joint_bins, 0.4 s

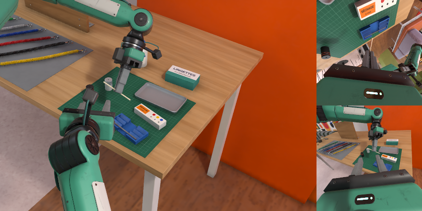R joints 57 7 -79 122 -152 43 34, 356 261 999, 13 96 -26, 99 -14 0, 40. L joints 108 85 -121 102 131 -87 25, 406 437 908, -32 -62 -72, 34 -78 52, 3. Torso joints 583. Camera 415 -377 1552, 10 75 -65, 99 -8 7

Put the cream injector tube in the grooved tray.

128 128 128 128 128 128 128 93 127 122 134 145 99 143 102 1 128
